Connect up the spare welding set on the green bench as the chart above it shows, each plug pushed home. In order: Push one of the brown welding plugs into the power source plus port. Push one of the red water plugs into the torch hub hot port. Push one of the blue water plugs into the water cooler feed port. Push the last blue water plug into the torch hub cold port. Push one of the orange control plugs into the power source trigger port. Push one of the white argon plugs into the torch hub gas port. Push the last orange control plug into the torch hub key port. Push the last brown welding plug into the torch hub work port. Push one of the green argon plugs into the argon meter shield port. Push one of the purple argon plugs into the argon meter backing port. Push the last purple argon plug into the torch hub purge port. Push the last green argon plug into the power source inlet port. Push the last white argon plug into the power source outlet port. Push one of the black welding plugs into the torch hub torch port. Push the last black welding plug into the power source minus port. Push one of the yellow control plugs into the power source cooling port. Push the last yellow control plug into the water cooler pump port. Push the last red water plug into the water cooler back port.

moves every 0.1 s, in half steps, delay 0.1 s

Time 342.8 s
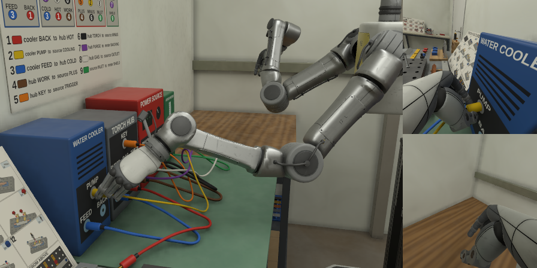C516 R565555710459591489479503598018t515527634i516575636m507547580r489543571e574571639 L443597462435573521529498596006t516465634i517433635m507452568r489453560e565588495

Lt500502500i500499500
Lt499508500i500494500m500500502r500501503
Li500491500m500503504r500501505
Lt499505500i499493500m500501507r500501506
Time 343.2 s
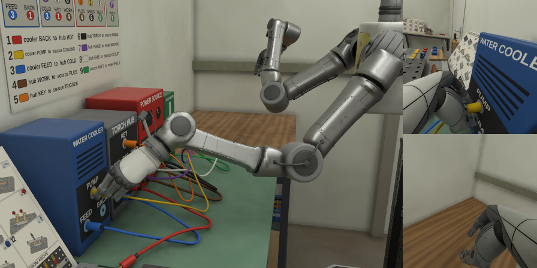C516 R565555710459591489479503598018t515527634i516575636m507547580r489543571e574571639 L443597462435573521529498596016t515473634i517426635m507454571r489454564e565588495

L506494499t500498500i499501500m499500510r500503508
L525476492500494500500t501495500i500504500
L546458485500488500500i500505500
L552460484498478502500t500498500r500500501e514514502
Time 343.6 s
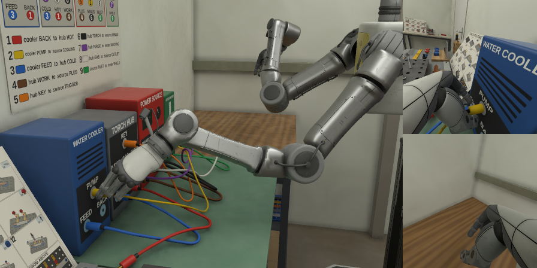C516 R565555710459591489479503598018t515527634i516575636m507547580r489543571e574571639 L447593461434573519525498597012t515469634i516428635m506453579r489457571e567590495

L544478485498468502500t501488497i502512497m500500499r500499498
L533492487500462502500t500500501i500502500m500500501r500500501
L527498490500462502500t500494499i501507499m501500500r500500499
L527500490500462502500t499506502i499495502m500500501r500500501
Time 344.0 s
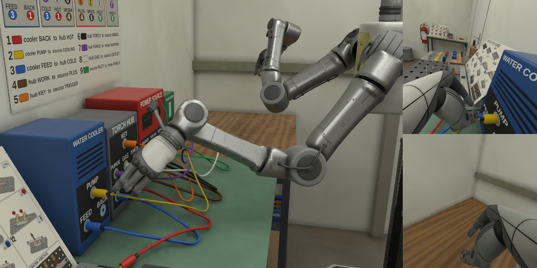C516 R565555710459591489479503598018t515527634i516575636m507547580r489543571e574572639 L454591457430572502501498600004t516464634i517434635m507453580r489457571e568592499

L529500490498462502500i499497501
L529502490499462504500r500500501
L529506490501460504500t500502500
L529512488500460502500
